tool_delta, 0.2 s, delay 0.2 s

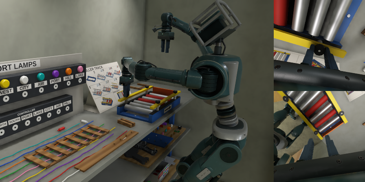R 191 158 1593, 0 100 0, -56 0 83, 32. L -50 432 1472, 0 100 0, -42 0 -91, 27. Base. Camera 1365, 1 27 96, 100 -4 0

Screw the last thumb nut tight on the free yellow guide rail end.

R500500500500500500500 L500500500500500508488 B500500500
